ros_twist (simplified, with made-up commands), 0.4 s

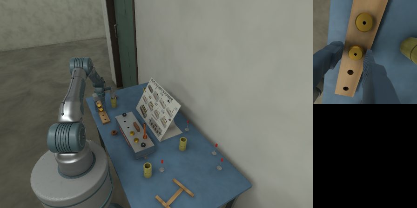R 303 609 39, 0 0 -100, 100 -1 0, 44. Base. Camera 87 -681 1009, 38 70 -60, 88 -47 1

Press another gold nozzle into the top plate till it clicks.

twist: {linear: {x: -0.009, y: 0.000, z: -0.012}, angular: {x: 0.00, y: 0.00, z: 0.00}}
gripper: {position: 0.044}
cmd_vel: {linear: {x: 0.000, y: 0.000}, angular: {z: 0.000}}
